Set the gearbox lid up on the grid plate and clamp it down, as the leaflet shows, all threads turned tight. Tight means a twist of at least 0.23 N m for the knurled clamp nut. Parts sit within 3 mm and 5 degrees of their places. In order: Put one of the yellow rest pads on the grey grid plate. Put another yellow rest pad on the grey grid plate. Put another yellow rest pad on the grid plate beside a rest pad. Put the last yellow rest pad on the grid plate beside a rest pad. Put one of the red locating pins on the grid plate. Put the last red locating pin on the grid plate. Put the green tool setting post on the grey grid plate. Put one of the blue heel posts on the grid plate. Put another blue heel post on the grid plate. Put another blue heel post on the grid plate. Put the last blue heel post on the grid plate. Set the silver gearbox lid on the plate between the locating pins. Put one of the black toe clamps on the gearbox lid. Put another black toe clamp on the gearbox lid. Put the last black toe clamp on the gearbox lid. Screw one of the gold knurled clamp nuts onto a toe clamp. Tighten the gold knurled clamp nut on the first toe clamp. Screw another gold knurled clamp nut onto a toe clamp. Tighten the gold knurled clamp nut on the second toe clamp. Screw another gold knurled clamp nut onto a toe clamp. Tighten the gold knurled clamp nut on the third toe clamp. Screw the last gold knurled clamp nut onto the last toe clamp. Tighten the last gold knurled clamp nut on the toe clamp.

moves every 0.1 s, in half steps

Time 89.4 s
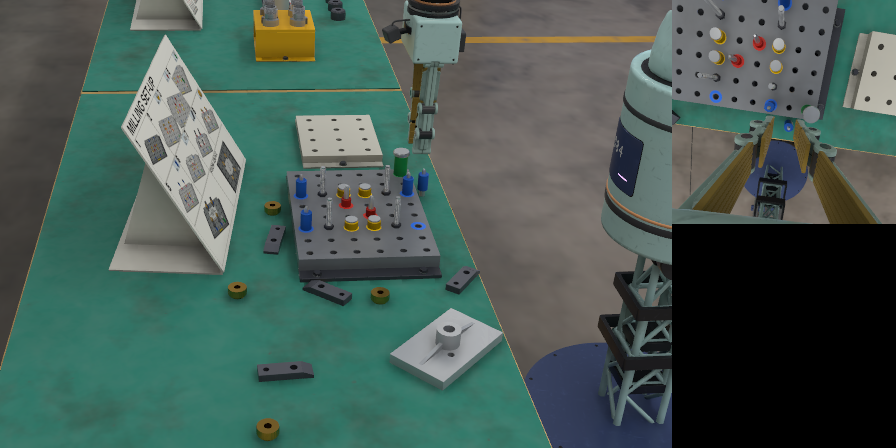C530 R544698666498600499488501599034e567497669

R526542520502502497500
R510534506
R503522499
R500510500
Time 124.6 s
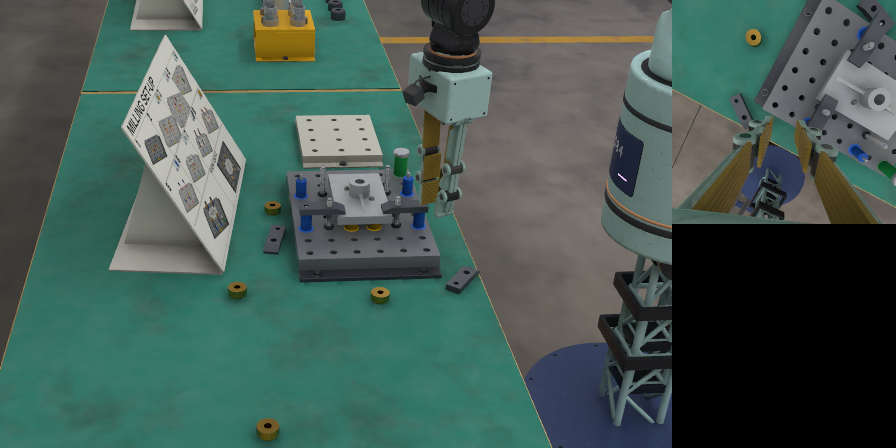C530 R548701613499600500449499586037e574502629

R541530450498456499500
R543534451499456497500
R541538454498456499500
R536540458498462499500
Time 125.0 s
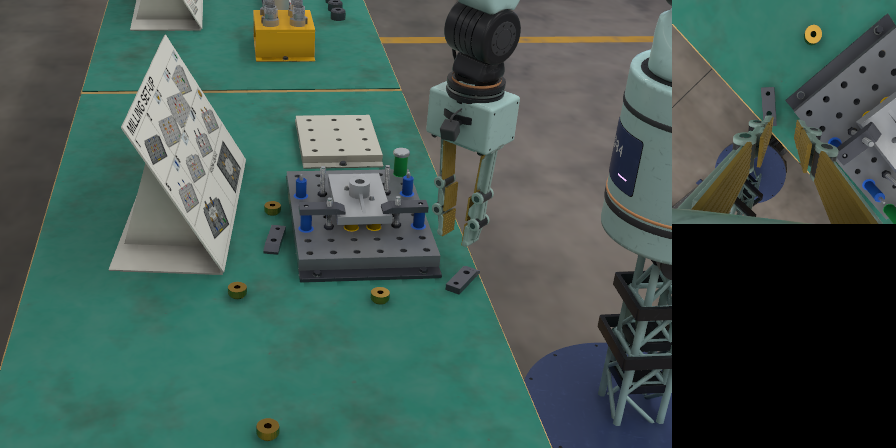C530 R557709602499600500423499564037e575508616

R529542466498470499500
R521538475498478499500
R512530488498488499500
R505518496
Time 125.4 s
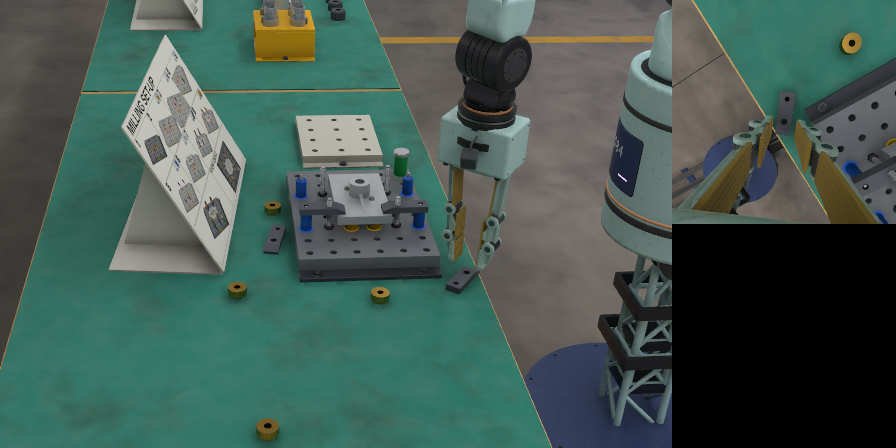C530 R561717598500600500415500553037e573515607

hold
hold
hold
hold
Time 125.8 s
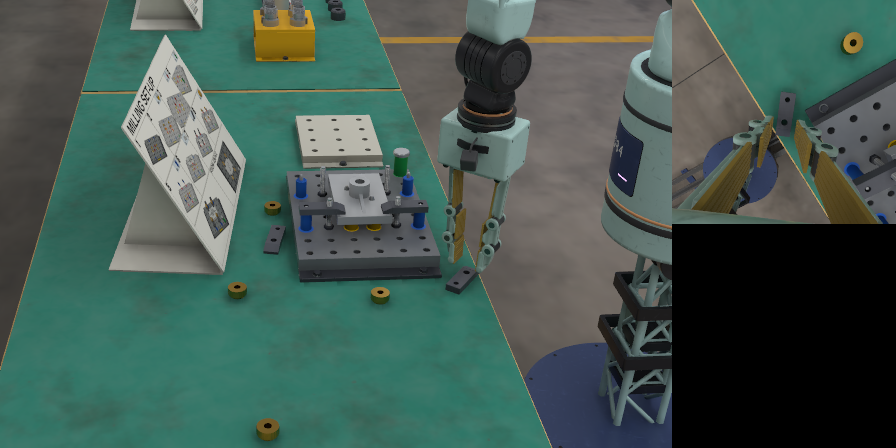C530 R561717598500600500415500553037e573516607

R500506500
R500512500
R498522499
R500528500
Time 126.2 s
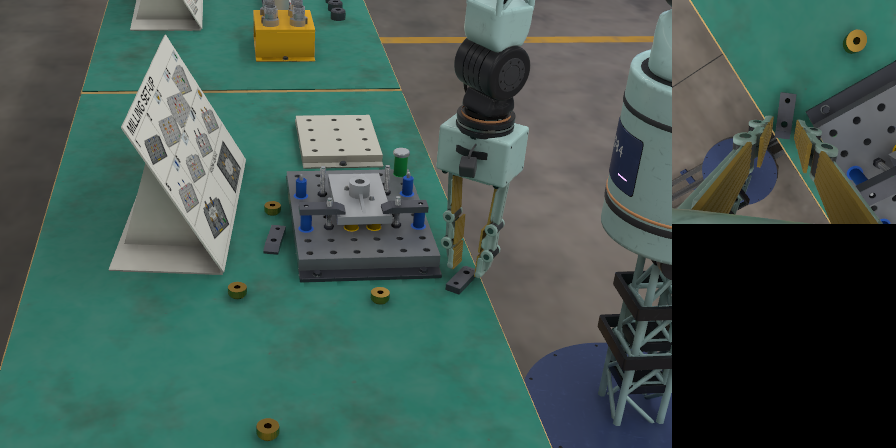C530 R561721598500600500415500553037e571518606

R500524500
R500516500
hold
hold
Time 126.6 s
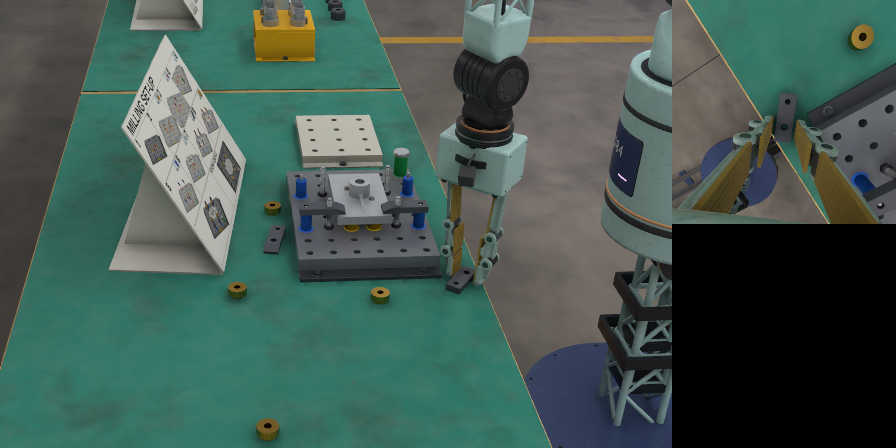C530 R561724598500600500415500553037e569522604

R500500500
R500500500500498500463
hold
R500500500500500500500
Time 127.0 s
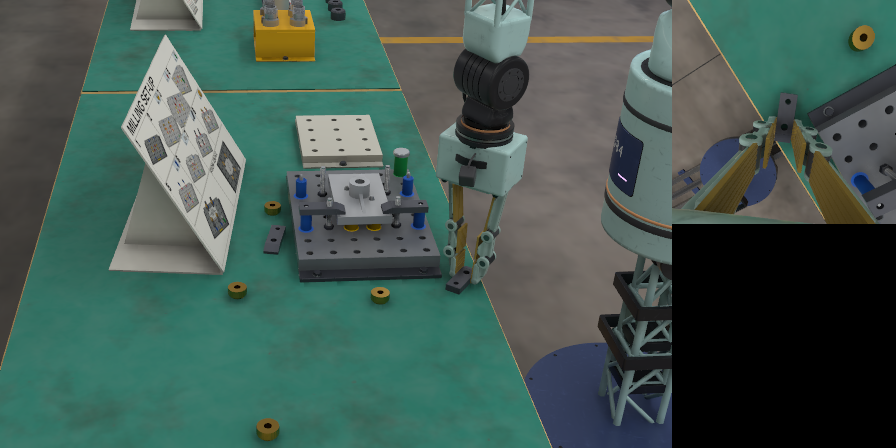C530 R561724598500600500415500552026e569522604

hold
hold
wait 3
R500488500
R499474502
